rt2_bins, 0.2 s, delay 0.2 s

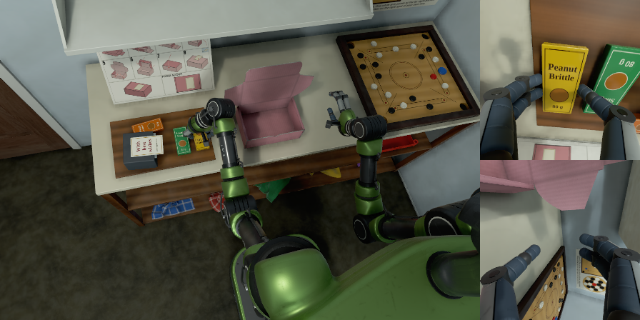R 610 -219 937, 93 0 -36, 36 0 93, 57, tips 0 -38 145, 12 36 146, -12 36 146. L 652 279 787, 14 0 -99, -2 100 -1, 49, tips 0 33 145, 12 -32 146, -12 -32 147. Base. Camera 110 354 1900, 34 -17 -93, -24 -97 9

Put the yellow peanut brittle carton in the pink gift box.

0 128 128 128 128 128 128 138 128 128 128 128 128 128 128 128 128 127 112 148 129 126 124 192 128 129 129 128 128 128 128 128 128 128 128 128
